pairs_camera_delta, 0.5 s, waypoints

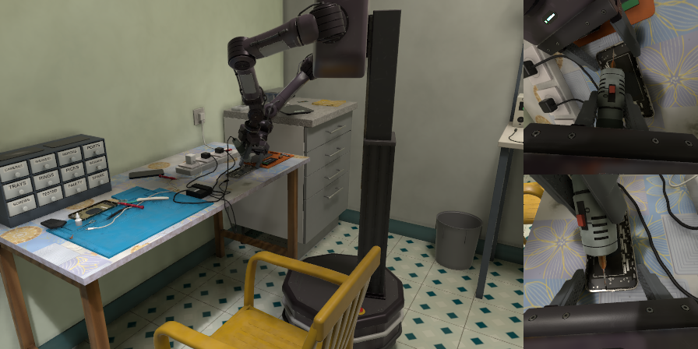R -57 -44 1905, -34 88 -34, -86 -15 48, 76. L -79 -92 1837, -28 78 56, 46 62 -63, 34. Base. Camera 603, -2 -94 -33

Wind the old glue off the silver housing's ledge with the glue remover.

R: position x=+0 y=+1 z=-2 rotation rx=-0.1 ry=+0.0 rz=+0.0 grip=-7 | L: position x=-10 y=-1 z=+7 rotation rx=-0.1 ry=+0.1 rz=+0.1 grip=-34 | base forward=+0 left=+0 turn_left=+0.0
